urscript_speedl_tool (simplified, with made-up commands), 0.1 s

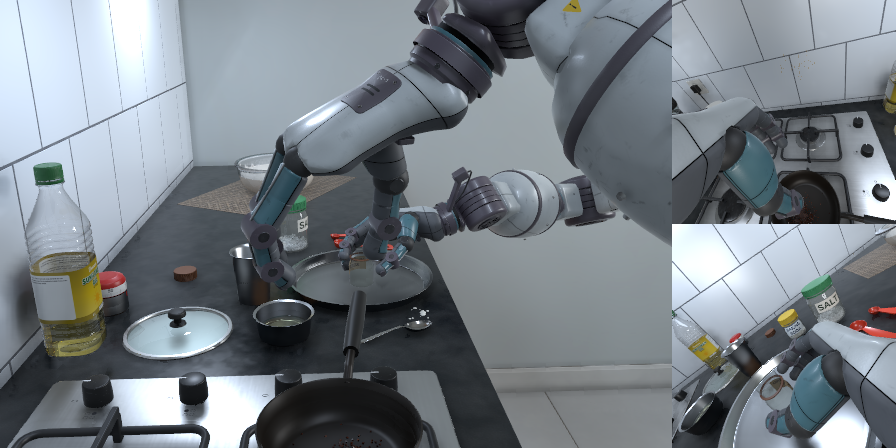R 44 418 1047, -56 44 -70, -78 0 63, 59, tips 22 17 154, 34 96 155, 8 97 154. L -10 188 501, -12 97 22, 90 2 43, 70, tips 21 -12 153, 30 -102 154, 6 -104 155. Camera 1358, -1 31 95, 100 2 0

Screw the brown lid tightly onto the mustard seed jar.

right: speedl(in_tool([0.142, 0.051, -0.084, 0.12, -0.27, -0.24]), a=5)
right: rq_move(115)
right: set_thumb([0.003, 0.011, 0.000])
right: set_index([0.000, 0.000, 0.000])
right: set_middle([0.000, 0.000, 0.000])
left: speedl(in_tool([0.149, 0.136, 0.124, 0.00, 0.37, -0.05]), a=5)
left: rq_move(103)
left: set_thumb([0.000, 0.022, 0.000])
left: set_index([0.002, -0.025, 0.000])
left: set_middle([0.000, -0.018, 0.000])
